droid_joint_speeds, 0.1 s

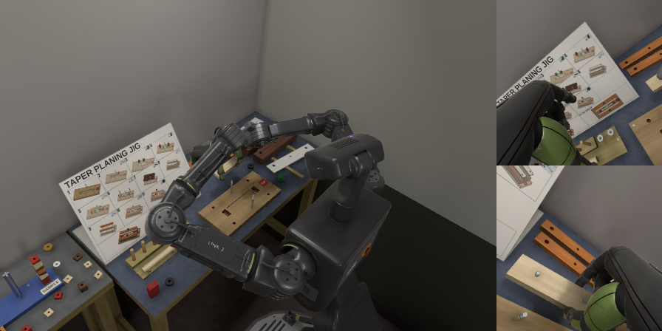R joints 91 43 -89 107 -123 77 -111, 544 -161 153, 1 0 -100, 100 -5 1, 17, tips 15 24 124, 15 67 125, 6 45 63, -10 42 56, -22 42 51. L joints 113 30 -78 109 80 -98 77, 453 65 328, 0 0 -100, -100 0 0, 72, tips 15 12 123, 16 -105 124, 6 -44 75, -10 -40 66, -22 -39 60. Torso joints 433. Base. Camera -189 710 1204, 44 -58 -68, -75 -65 7

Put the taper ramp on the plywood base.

[-0.02, 0.22, 0.03, 0.84, -0.03, 0.27, 0.44, 0.98, 0.000, 0.000, 0.000, 0.000, 0.000, 0.000, 0.000, 0.000, 0.000, 0.000, 0.000, 0.000, 0.000, 0.000, 0.000, 0.00, 0.00, 0.00, -0.01, 0.00, 0.00, 0.00, 0.25, 0.000, 0.000, 0.000, 0.000, 0.000, 0.000, 0.000, 0.000, 0.000, 0.000, 0.000, 0.000, 0.000, 0.000, 0.000, 0.000, 0.000, 0.000, 0.00]
